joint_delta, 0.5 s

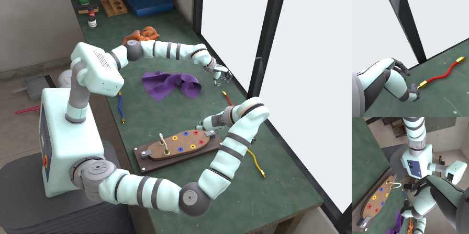R joints 106 70 -49 77 -89 144 5, 516 -201 255, 15 55 -82, -96 26 0, 14, tips 14 21 91, 14 58 91, 5 36 62. L joints 103 50 -75 59 -113 57 -147, 783 159 49, 3 -34 -94, -99 -10 0, 15, tips 14 -20 91, 14 -58 91, 6 -37 63. Torso joints 98. Base. Camera 149 -820 1084, 25 62 -74, 93 -38 0

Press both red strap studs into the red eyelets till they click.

R500500500500500500500501t500500500i500500500m500500500 L478474493495479470536501t500500500m500500500 B500500500
